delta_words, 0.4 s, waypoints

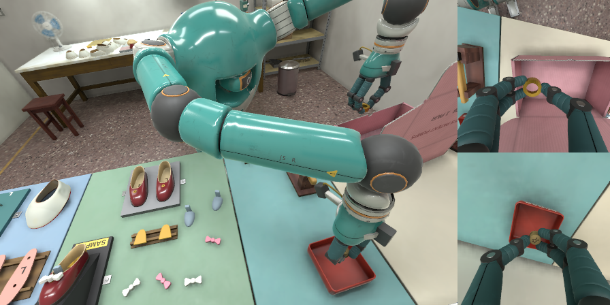R 181 435 156, 5 100 -7, 83 -1 56, 9, tips 0 -13 146, 12 15 147, -12 10 146. L 351 341 511, 1 100 0, 95 0 30, 20, tips 0 18 145, 12 -19 146, -12 -18 146. Base. Camera 507, -7 69 72, 99 10 0

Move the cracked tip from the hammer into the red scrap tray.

R right 5 down 27 near 6 tipnear 2 tipright 2 close 9t500504498i500495498m500499500 L right 0 close 16t500482493i500516494m500513495 B500500500
